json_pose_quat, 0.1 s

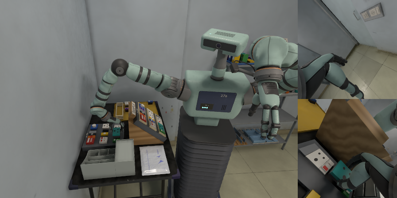R 103 -566 83, 0 0 -100, -23 97 0, 39, tips 12 13 104, 18 64 105, 3 65 105. L 534 -7 502, 0 0 -100, -100 0 0, 81, tips 13 10 103, 18 -89 104, 3 -90 105. Base. Camera 956 -258 783, -88 -10 -47, -12 99 1
{"right": {"position": [0.103, -0.566, 0.083], "rotation": [0.002, -0.117, 0.993, -0.002], "gripper": 0.039, "thumb": [0.012, 0.013, 0.104], "index": [0.018, 0.064, 0.105], "middle": [0.003, 0.065, 0.105]}, "left": {"position": [0.534, -0.007, 0.502], "rotation": [0.001, 0.707, -0.707, 0.000], "gripper": 0.081, "thumb": [0.013, 0.010, 0.103], "index": [0.018, -0.089, 0.104], "middle": [0.003, -0.090, 0.105]}, "base": [0.000, 0.000, 0.000]}

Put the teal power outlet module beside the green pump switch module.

{"right": {"position": [0.103, -0.567, 0.071], "rotation": [0.002, -0.116, 0.993, -0.002], "gripper": 0.025, "thumb": [0.013, 0.035, 0.099], "index": [0.017, 0.050, 0.102], "middle": [0.003, 0.056, 0.103]}}
